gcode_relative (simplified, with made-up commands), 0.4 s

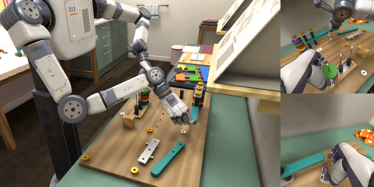R 610 -44 80, 30 30 -90, 71 -71 0, 16, tips 17 25 107, 17 69 108, 7 43 74, -10 40 66, -22 39 59. L 373 118 111, -12 -41 -91, -97 26 1, 32, tips 15 -14 124, 15 -77 125, 6 -45 62, -10 -43 56, -22 -42 50. Base. Camera 687 -747 567, -32 83 -46, 93 36 -1

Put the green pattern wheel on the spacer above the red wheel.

T1 G91 G1 X0.0 Y0.0 Z-8.9 A0.0 B0.0 C0.0 S16.3
T2 G91 G1 X0.0 Y0.0 Z0.0 A0.0 B0.0 C0.0 S16.8
